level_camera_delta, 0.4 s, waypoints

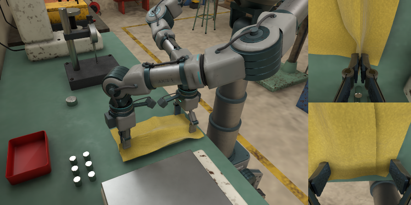R 106 558 626, -1 100 1, -42 -1 91, 96. L -93 513 484, -1 100 0, 48 0 -88, 3. Base. Camera 560, -1 60 80, 100 1 0

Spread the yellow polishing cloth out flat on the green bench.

R500482501499500499487 L499501503500500500502 B500500500
